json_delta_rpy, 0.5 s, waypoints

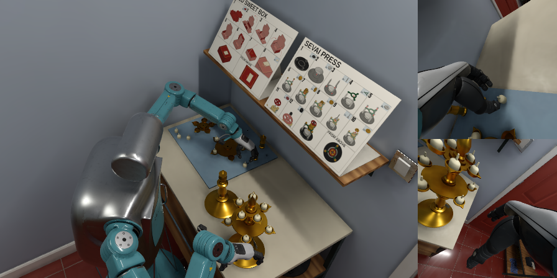R 454 -233 272, 0 0 -100, 95 30 0, 96, tips 15 -12 123, 21 106 124, 4 106 125. L 502 403 73, 0 0 -100, -97 24 0, 38, tips 15 -20 125, 23 -73 126, 7 -73 125. Base. Camera 388 -745 1347, -4 71 -71, 100 5 -1

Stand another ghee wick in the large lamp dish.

{"right": {"position": {"x": 0.0, "y": -0.1, "z": 0.0}}, "left": {"position": {"x": 1.4, "y": -1.5, "z": -45.2}, "rotation": {"roll": 0.0, "pitch": 0.1, "yaw": 0.0}, "grip": 0.40, "thumb": {"thumb_x": 0.1, "thumb_y": 0.2, "thumb_z": 0.0}, "index": {"index_x": 0.0, "index_y": -0.1, "index_z": 0.0}, "middle": {"middle_x": 0.0, "middle_y": -0.1, "middle_z": 0.0}}, "base": {"forward": 0.0, "left": -0.1, "turn_left": 0.0}}
